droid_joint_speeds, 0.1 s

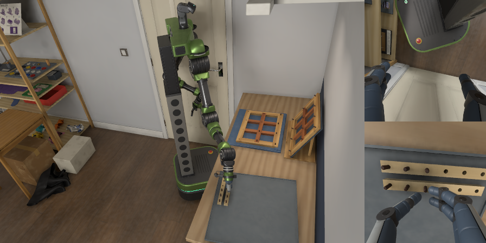R joints 85 21 73 -14 -56 -157, 107 -799 836, 0 0 -100, 24 97 0, 13, tips 0 -16 146, 12 14 147, -12 14 146. L joints -24 -41 103 1 -98 1, 90 215 684, 7 -3 -100, -92 39 -7, 126, tips 0 75 145, 12 -74 147, -12 -74 147. Torso joints 670. Base. Camera -142 -1860 2205, 2 80 -60, 98 -13 -13

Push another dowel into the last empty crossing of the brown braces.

[-0.01, 0.00, -0.09, -0.02, 0.08, 0.03, 0.90, 0.000, 0.000, 0.000, 0.000, 0.000, 0.000, 0.000, 0.000, 0.000, 0.00, 0.00, 0.00, 0.00, 0.00, 0.00, 0.00, 0.000, 0.000, 0.000, 0.000, 0.000, 0.000, 0.000, 0.000, 0.000, 0.000, 0.000, 0.000, 0.00]
